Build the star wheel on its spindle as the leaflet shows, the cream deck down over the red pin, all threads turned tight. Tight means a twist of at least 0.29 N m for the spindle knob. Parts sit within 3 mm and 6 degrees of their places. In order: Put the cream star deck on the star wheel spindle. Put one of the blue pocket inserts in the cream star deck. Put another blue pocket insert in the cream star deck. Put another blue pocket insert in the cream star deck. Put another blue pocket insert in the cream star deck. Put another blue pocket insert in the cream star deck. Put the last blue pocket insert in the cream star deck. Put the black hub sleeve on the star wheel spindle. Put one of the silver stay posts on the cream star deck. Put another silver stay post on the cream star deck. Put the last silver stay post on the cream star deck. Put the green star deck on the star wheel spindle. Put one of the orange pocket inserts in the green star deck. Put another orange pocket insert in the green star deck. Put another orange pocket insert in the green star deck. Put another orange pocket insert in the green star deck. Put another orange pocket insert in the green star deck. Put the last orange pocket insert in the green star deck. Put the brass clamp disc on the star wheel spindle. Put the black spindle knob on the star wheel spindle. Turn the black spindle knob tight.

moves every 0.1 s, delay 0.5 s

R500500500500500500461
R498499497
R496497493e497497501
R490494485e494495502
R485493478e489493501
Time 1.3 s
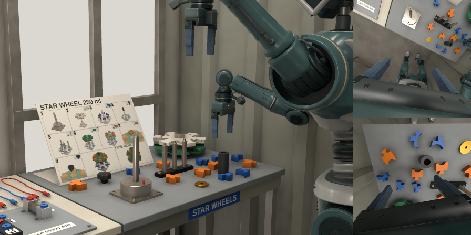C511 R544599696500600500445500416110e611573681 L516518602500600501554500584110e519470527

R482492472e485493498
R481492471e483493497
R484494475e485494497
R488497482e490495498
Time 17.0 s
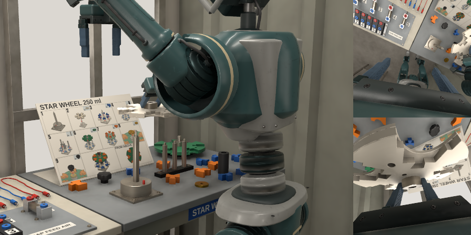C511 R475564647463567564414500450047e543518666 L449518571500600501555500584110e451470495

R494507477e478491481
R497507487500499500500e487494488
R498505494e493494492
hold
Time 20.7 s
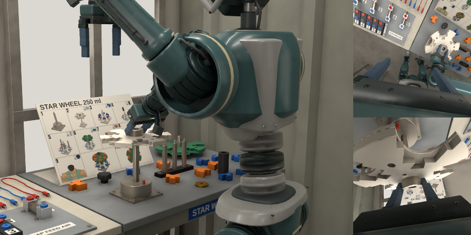C511 R466582619457567561418500442047e515514648 L449518571500600501555500584110e451470495

R499536499499500500500
R499527499
R500518499
R500508498
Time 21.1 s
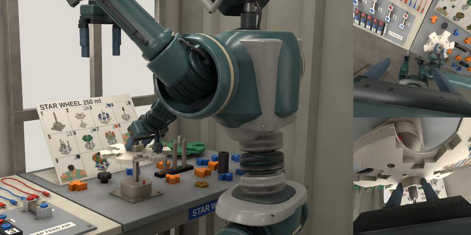C511 R466597619457566561418500443047e512523646 L449518571500600501555500584110e451470495

hold
hold
hold
R499499499
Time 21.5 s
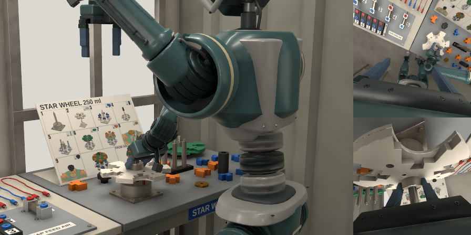C511 R466609619457567561418500443047e511531644 L449518571500600501555500584110e451470495

R499501499
R499503499
R499504498
R500504498
R500505498
R500508498
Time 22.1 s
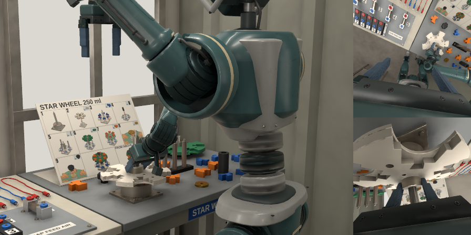C511 R466611619458567561418500443047e510532644 L449518571500600501555500584110e451470495

R500499499500499500500
hold
hold
R499496499500499500500
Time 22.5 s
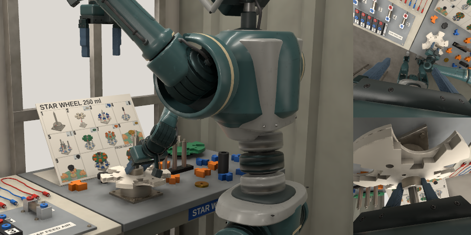C511 R466612620458566562418500443047e510533643 L449518571500600501555500584110e451470495

hold
hold
R500496498
R500495498
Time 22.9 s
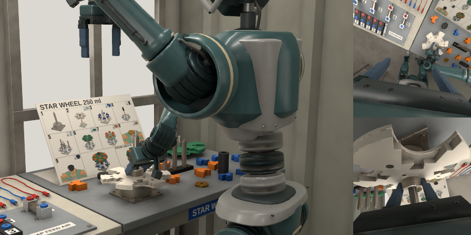C511 R466613620458567562417500444047e510534643 L448519571500600500555500584110e451470495

R500494498
R500495498499500500500
hold
R500500498500501501500
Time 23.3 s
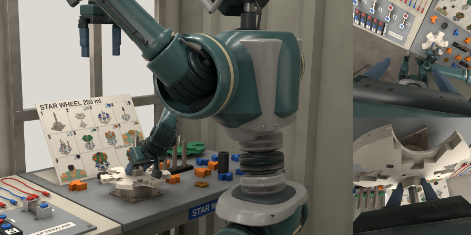C511 R466613620458567562417500444047e510533643 L449518571500600501555500584110e451470495

R500502498
R500504498
R499505498
R499506498
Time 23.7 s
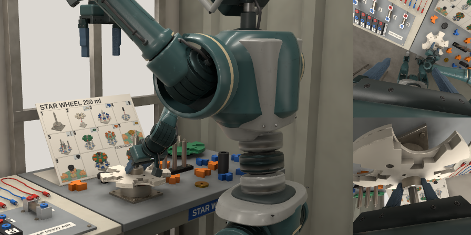C511 R466611619458567561417500444047e510533644 L449518571500600501555500584110e451470495

R500506498
R500505498
hold
hold
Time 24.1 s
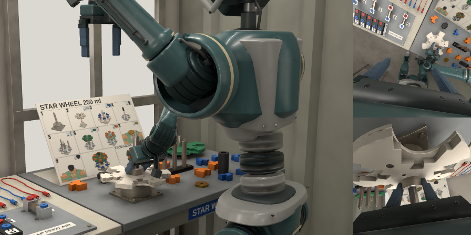C511 R466612619459566562417500444047e510534643 L449518571500600501555500584110e451470495

R500499499500500500500
hold
hold
hold
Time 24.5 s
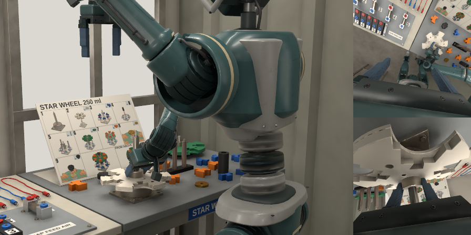C511 R466615620459566562417500444047e510535643 L449518571500600501555500584110e451470495

hold
R500500500500500500518
hold
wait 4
R502499498
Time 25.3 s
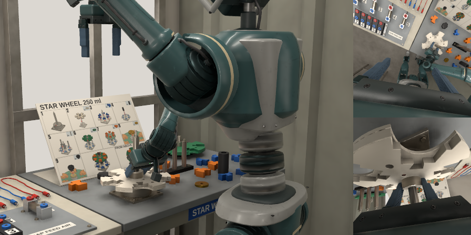C511 R466614620458566563417500445052e510535643 L449518571500600501555500584110e451470495

R503496495499499500500
R505491490
R509486486
R510484485
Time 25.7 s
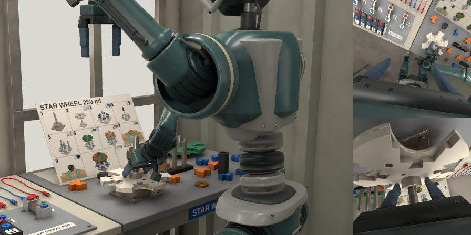C511 R466615619459566562417500444065e510535643 L449518571500600501555500584110e451470495

R508487489
R505492493
R502496496
hold
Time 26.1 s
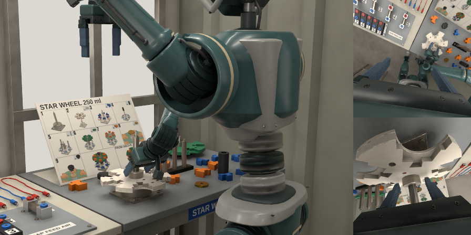C511 R468612617458567561417500444065e509534643 L449518571500600501555500584110e451470495

hold
hold
R500494501
R500485501
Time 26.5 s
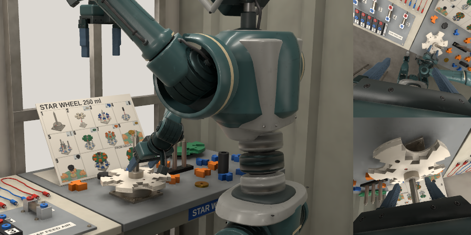C511 R471607612458567561417500444065e508533641 L449518571500600501555500584110e451470495

R500469503
R499455505
R498444509
R497441515500500500494
R495451526
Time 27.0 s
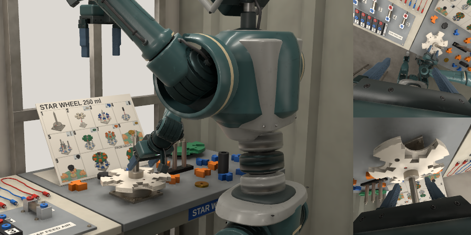C511 R471604612458567562417500444065e508531642 L449518571500600501555500584110e451470495

R493466538500501499500
R492485547500505499500
R492501550498511499500
R495511544496520498500
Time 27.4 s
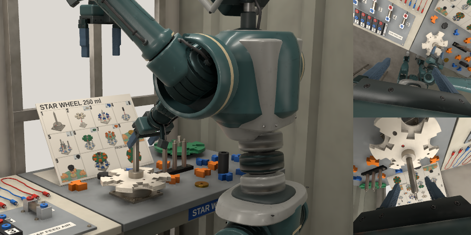C511 R470583616458567561417499444061e514516647 L449518571500600501555500584110e451470495

R499514535494530497500
R501514525492538498500
R503514519490543499500
R504515515489544501500
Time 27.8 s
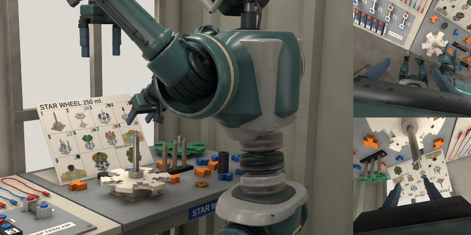C511 R467575634463568563413500450059e526509656 L449518571500600501555500584110e451470495

R504517513489544502500e489510493
R503518512490544504500e491509494
R501517512491544506500
R500518511492544507500
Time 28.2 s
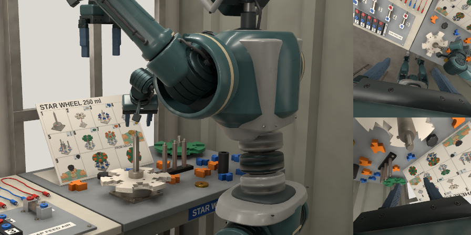C511 R467581646499577564400500499059e523516655 L449518571500600501555500584110e451470495

R498518512493544508500
R497518512494544509500
R496518512495545510500
R496518513497544511500
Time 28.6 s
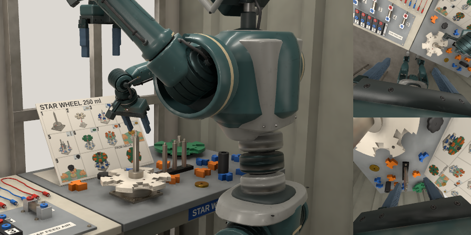C511 R469588651530586542419500559059e520521653 L449518571500600501555500584110e451470495

R495518514499544511500
R494518514502544511500
R493518514503545511500
R493519515504545511500
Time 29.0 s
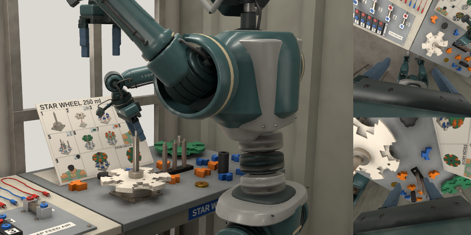C511 R467595656536593511472500596059e520529654 L449518571500600501555500584110e451470495

R494519517506544510500
R494519518508544508500
R494519517508543507500
R495520515507537505500
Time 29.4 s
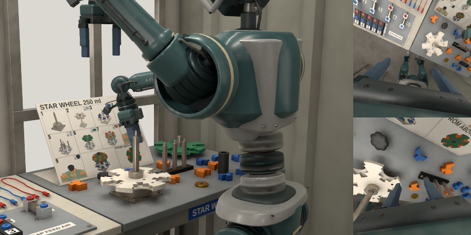C511 R465602661524597494527499596059e524533656 L449518571500600501555500584110e451470495

R497520512506529504500
R498517508504518502500
R499512505503509501500
R500506501501503500500
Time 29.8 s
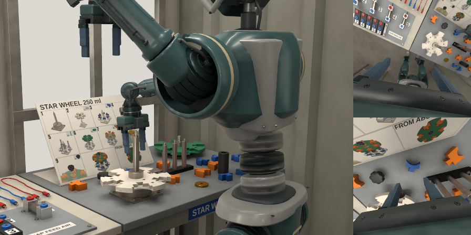C511 R462611669504600494584500554059e531538660 L449518571500600501555500584110e451470495

R500502500
R500500500500500500500
hold
R499500500
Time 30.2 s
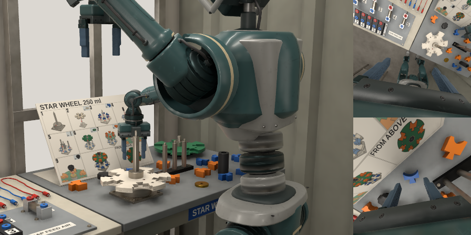C511 R462618672500600500596500527059e532541659 L449518571500600501555500584110e451470495

R499504501
R499510502
R498518502
R498521502500499500500
R499518501
R499512501
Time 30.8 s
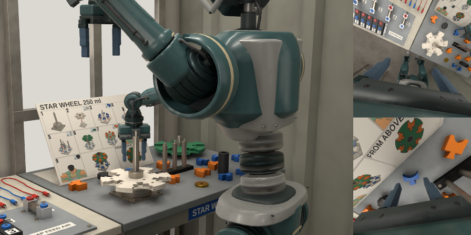C511 R461619673500600500596500527059e531541659 L449518571500600501555500584110e451470495

R500506500
hold
hold
R500500500500500500477
